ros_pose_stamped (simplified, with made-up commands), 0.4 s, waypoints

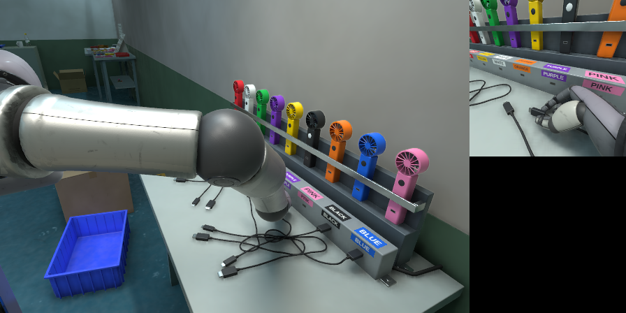R 575 -41 811, -3 73 -68, 100 3 -1, 2, tips 13 29 105, 13 51 106, 5 37 62, -8 33 55. Base. Camera 170 -573 1269, 45 78 -43, 87 -49 1
pose: {position: {x: 0.5754, y: -0.0410, z: 0.8115}, orientation: {x: -0.641, y: -0.656, z: -0.275, w: 0.289}}
gripper: {position: 0.0019}
thumb: {thumb_x: 0.0125, thumb_y: 0.0290, thumb_z: 0.1046}
index: {index_x: 0.0135, index_y: 0.0505, index_z: 0.1058}
middle: {middle_x: 0.0047, middle_y: 0.0366, middle_z: 0.0621}
ring: {ring_x: -0.0081, ring_y: 0.0333, ring_z: 0.0549}
base: {forward: 0.0000, left: 0.0000, turn_left: 0.000}

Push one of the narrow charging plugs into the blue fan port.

pose: {position: {x: 0.5704, y: -0.0427, z: 0.8096}, orientation: {x: -0.639, y: -0.659, z: -0.280, w: 0.281}}
gripper: {position: 0.0000}
thumb: {thumb_x: 0.0135, thumb_y: 0.0378, thumb_z: 0.1020}
index: {index_x: 0.0146, index_y: 0.0388, index_z: 0.1031}
middle: {middle_x: 0.0056, middle_y: 0.0366, middle_z: 0.0611}
ring: {ring_x: -0.0081, ring_y: 0.0338, ring_z: 0.0539}
